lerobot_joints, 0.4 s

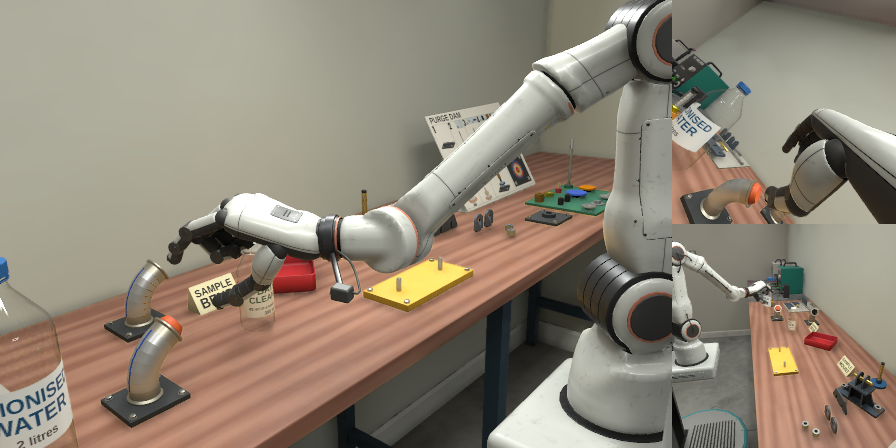R joints -45 -5 137 36 -48 -12, 538 394 199, 70 31 -64, 51 41 76, 45, tips 21 21 177, 21 112 178, 9 62 106, -14 57 94, -30 56 84. Torso joints 506. Base. Camera -172 864 525, 65 -70 -29, -74 -67 -4
{"j1.pos": -45.0, "j2.pos": -5.1, "j3.pos": 137.0, "j4.pos": 36.1, "j5.pos": -48.0, "j6.pos": -12.2, "grip.pos": 33, "thumb_x.pos": 21.4, "thumb_y.pos": 20.8, "thumb_z.pos": 176.6, "index_x.pos": 21.2, "index_y.pos": 111.9, "index_z.pos": 178.0, "middle_x.pos": 9.0, "middle_y.pos": 61.6, "middle_z.pos": 105.5, "ring_x.pos": -13.9, "ring_y.pos": 57.0, "ring_z.pos": 93.7, "little_x.pos": -30.0, "little_y.pos": 55.8, "little_z.pos": 84.5, "t1.pos": 505.6, "forward.pos": 0.0, "left.pos": 0.0, "turn_left.pos": 0.0}

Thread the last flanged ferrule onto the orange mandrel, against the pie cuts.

{"done": true}
